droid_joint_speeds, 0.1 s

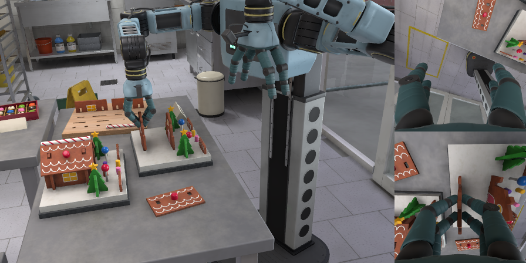R joints 88 28 -92 97 -93 87 88, 465 -67 113, 1 -1 -100, -94 33 -1, 1, tips 18 -9 131, 19 8 131, -19 8 131, -19 -9 131. L joints 109 80 -79 120 -71 114 -45, 358 328 300, 0 0 -100, 0 -100 0, 112, tips 19 66 131, 19 -66 131, -19 -66 131, -19 66 131. Torso joints 672. Base. Camera 916 945 563, -49 -77 -41, -83 56 -4

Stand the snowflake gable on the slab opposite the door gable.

[-0.05, -0.01, -0.03, -0.02, -0.05, -0.05, 0.00, 1.00, 0.000, 0.000, 0.000, 0.000, 0.000, 0.000, 0.000, 0.000, 0.000, 0.000, 0.000, 0.000, 0.00, 0.00, 0.00, 0.00, 0.00, 0.00, 0.00, 0.00, 0.000, 0.000, 0.000, 0.000, 0.000, 0.000, 0.000, 0.000, 0.000, 0.000, 0.000, 0.000, 0.000, 0.000, 0.000, 0.00]
